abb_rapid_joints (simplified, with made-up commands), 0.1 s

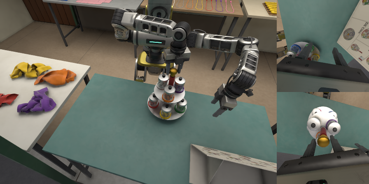R joints 133 -9 -102 68 -44 90 53, 369 115 314, 0 1 -100, -33 94 0, 48. L joints 117 58 -111 82 -67 91 -69, 479 337 202, -1 -17 -99, 100 -3 -1, 68. Torso joints 338. Base. Camera 967 53 832, -64 -13 -76, -18 98 -2
T_ROB_R: MoveAbsJ [132.6,-9.0,-102.4,67.7,-44.2,90.3,52.9], v10, fine, tool0;
T_ROB_R: g_MoveTo 47.6;
T_ROB_L: MoveAbsJ [116.7,57.7,-110.9,82.2,-67.1,90.8,-68.9], v10, fine, tool0;
T_ROB_L: g_MoveTo 68.1;
Set_torso [337.9];
Set_base [0.0,0.0,0.0];

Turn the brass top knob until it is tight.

T_ROB_R: MoveAbsJ [129.0,-8.4,-97.5,67.6,-49.4,93.0,27.9], v200, fine, tool0;
Set_base [-0.2,0.0,0.0];
